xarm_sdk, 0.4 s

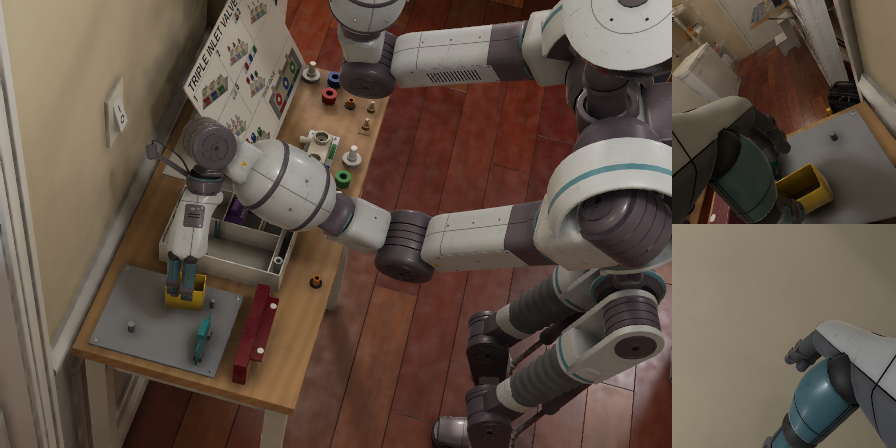R 721 -100 657, 69 72 -9, 72 -69 7, 119, tips 21 -14 152, 30 130 154, 6 130 155. L 741 167 111, 0 0 -100, 3 -100 0, 64, tips 21 -16 153, 33 -100 155, 9 -100 155. Camera 574 1358 1775, -5 -63 -78, -99 -8 12
right.set_servo_cartesian([721.2, -100.1, 657.2, 140.3, -83.4, 86.0])
right.set_gripper_position(850)
right.move_thumb(21.3, -13.6, 151.9)
right.move_index(29.9, 129.6, 153.6)
right.move_middle(5.7, 130.3, 154.5)
left.set_servo_cartesian([740.8, 166.5, 110.8, 179.9, 0.0, 1.8])
left.set_gripper_position(456)
left.move_thumb(21.1, -15.8, 153.4)
left.move_index(33.5, -100.1, 154.7)
left.move_middle(9.3, -100.0, 154.6)

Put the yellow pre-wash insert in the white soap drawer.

right.set_servo_cartesian([721.3, -99.6, 657.0, 140.5, -83.4, 85.8])
right.move_thumb(21.2, -13.5, 151.9)
left.set_servo_cartesian([737.9, 166.9, 106.8, 180.2, 0.2, 1.8])
left.set_gripper_position(460)
left.move_thumb(21.3, -15.5, 153.3)
left.move_index(33.4, -99.7, 154.7)
left.move_middle(9.3, -100.7, 154.6)
